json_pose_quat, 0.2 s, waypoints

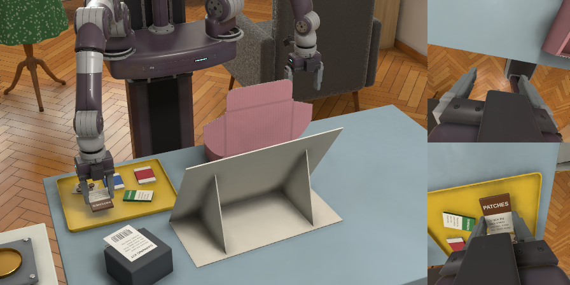R 529 -364 47, 1 0 -100, 2 -100 0, 56. L 309 364 129, 0 0 -100, 0 -100 0, 94. Base. Camera 1915 -528 1044, -80 29 -52, 35 94 -2
{"right": {"position": [0.529, -0.364, 0.047], "rotation": [0.002, 1.000, 0.008, 0.005], "gripper": 0.056}, "left": {"position": [0.309, 0.364, 0.129], "rotation": [0.000, 1.000, 0.000, -0.001], "gripper": 0.094}, "base": [0.000, 0.000, 0.000]}

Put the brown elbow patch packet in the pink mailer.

{"right": {"position": [0.521, -0.343, 0.086], "rotation": [0.001, 1.000, 0.008, 0.003], "gripper": 0.047}}
